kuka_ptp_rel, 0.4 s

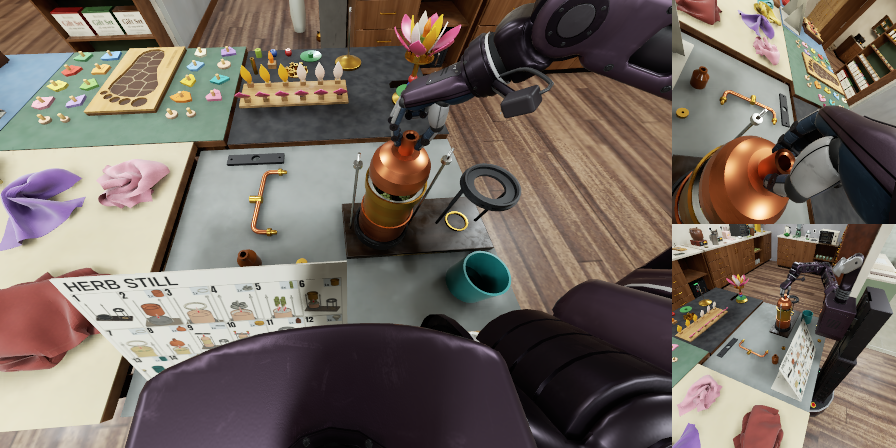R joints 123 67 -105 124 112 -59 -4, 402 -148 319, 0 1 -100, 51 86 1, 18, tips 13 23 105, 19 54 105, 5 53 106, -9 36 47, -18 35 43. Torso joints 636. Base. Camera 115 -8 579, 47 -3 -88, -7 -100 0

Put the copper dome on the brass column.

PTP_REL {A1 -0.17, A2 0.23, A3 -0.05, A4 0.29, A5 -0.24, A6 0.14, A7 0.05}
GRIP(3.4)
